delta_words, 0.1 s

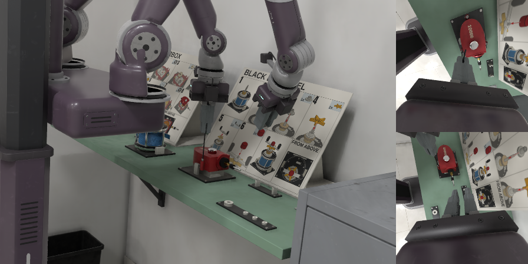R 187 320 1461, -17 79 58, 82 -22 53, 16. L 51 370 1557, -1 100 0, 99 1 14, 2. Base. Camera 511, 2 24 97, 100 -8 0

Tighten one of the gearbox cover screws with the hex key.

R right 0 L right 1 down 1 cw 28 close 2 B500500500
